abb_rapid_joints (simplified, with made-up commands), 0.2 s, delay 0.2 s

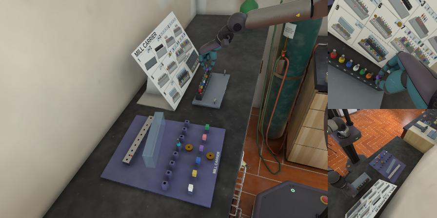R joints 77 81 77 87 96 -40 -172, 591 -269 85, 1 2 -100, 100 4 1, 2, tips 16 34 124, 16 58 126, 7 44 65, -10 42 58, -21 41 53. Torso joints 747. Base. Camera 339 593 673, 38 -63 -68, -90 -41 -13
MoveAbsJ [77.4,80.8,77.2,87.3,95.8,-40.2,-171.8], v10, fine, tool0;
g_MoveTo 1.9;
Set_thumb [16.2,34.1,124.4];
Set_index [16.2,57.9,125.8];
Set_middle [6.9,44.1,65.4];
Set_ring [-10.1,42.2,58.0];
Set_little [-21.4,41.4,52.6];
Set_torso [747.2];
Set_base [0.0,0.0,0.0];

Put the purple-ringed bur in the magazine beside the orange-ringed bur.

MoveAbsJ [77.2,81.7,76.1,87.2,94.8,-39.1,-171.5], v30, fine, tool0;
g_MoveTo 0.0;
Set_thumb [16.4,39.3,123.1];
Set_index [17.0,52.4,124.2];
Set_middle [6.4,44.5,64.9];
Set_ring [-10.2,42.3,58.0];
Set_little [-21.0,41.4,52.7];
Set_base [-0.2,-0.1,0.0];
